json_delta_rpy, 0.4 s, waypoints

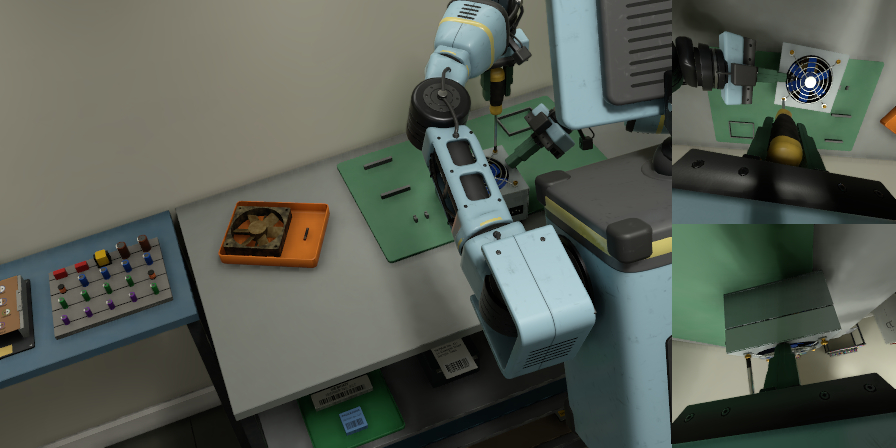R 553 22 113, 2 81 -59, -100 2 0, 0. L 604 40 266, 0 -1 -100, 9 100 -1, 31. Base. Camera -572 575 1235, 69 -10 -71, -26 -96 -13

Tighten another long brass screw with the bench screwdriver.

{"right": {"position": {"x": -0.2, "y": -0.6, "z": -7.9}, "rotation": {"roll": -0.9, "pitch": 0.4, "yaw": 0.1}}, "left": {"position": {"x": 1.5, "y": -2.4, "z": 2.8}, "rotation": {"roll": 0.1, "pitch": 0.3, "yaw": 30.6}, "grip": 0.00}, "base": {"forward": -0.1, "left": 0.1, "turn_left": 0.0}}
